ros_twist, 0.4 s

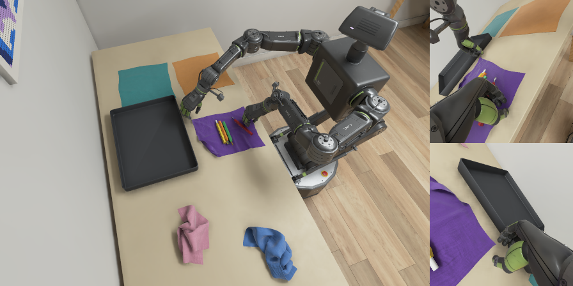R 701 -144 816, 3 -12 -99, 94 34 -1, 30, tips 15 24 124, 21 70 125, 4 69 125, -13 70 122, -27 71 109. L 433 -32 796, -4 1 -100, -89 46 4, 10, tips 15 -34 125, 21 -59 126, 4 -59 125, -13 -60 122, -28 -62 109. Base. Camera 861 637 1835, -17 -49 -85, -95 32 0

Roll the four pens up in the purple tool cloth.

right_twist: {linear: {x: -0.005, y: -0.002, z: 0.007}, angular: {x: 0.00, y: 0.00, z: 0.00}}
right_gripper: {position: 0.030}
right_thumb: {thumb_x: 0.000, thumb_y: 0.000, thumb_z: 0.000}
right_index: {index_x: 0.000, index_y: 0.000, index_z: 0.000}
right_middle: {middle_x: 0.000, middle_y: 0.000, middle_z: 0.000}
right_ring: {ring_x: 0.000, ring_y: 0.000, ring_z: 0.000}
right_little: {little_x: 0.000, little_y: 0.000, little_z: 0.000}
left_twist: {linear: {x: -0.002, y: 0.001, z: 0.012}, angular: {x: 0.00, y: 0.00, z: 0.00}}
left_gripper: {position: 0.010}
left_thumb: {thumb_x: 0.000, thumb_y: 0.000, thumb_z: 0.000}
left_index: {index_x: 0.000, index_y: 0.000, index_z: 0.000}
left_middle: {middle_x: 0.000, middle_y: 0.000, middle_z: 0.000}
left_ring: {ring_x: 0.000, ring_y: 0.000, ring_z: 0.000}
left_little: {little_x: 0.000, little_y: 0.000, little_z: 0.000}
cmd_vel: {linear: {x: 0.000, y: 0.000}, angular: {z: 0.000}}
